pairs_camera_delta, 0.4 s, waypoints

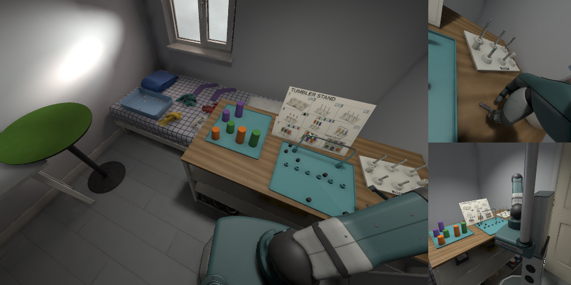R 740 295 698, 0 60 80, 96 -22 17, 13, tips 15 27 125, 15 67 125, 6 43 74. Base. Camera 770, 0 -61 -79

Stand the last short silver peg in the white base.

position x=+0 y=-1 z=-1 rotation rx=-0.1 ry=+0.0 rz=+0.1 grip=+4 thumb thumb_x=+0 thumb_y=-5 thumb_z=+1 index index_x=+0 index_y=+6 index_z=+1 middle middle_x=+0 middle_y=+0 middle_z=+0
